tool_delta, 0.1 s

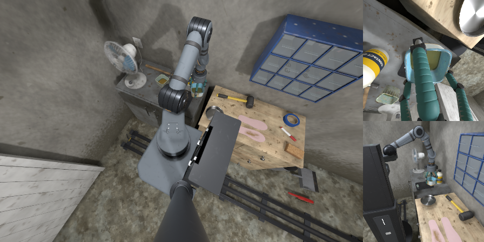R 124 802 638, 0 100 -1, 75 -1 -66, 105. Camera 915, 0 91 41, 100 0 0

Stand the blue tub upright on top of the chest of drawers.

R507531502500500502491
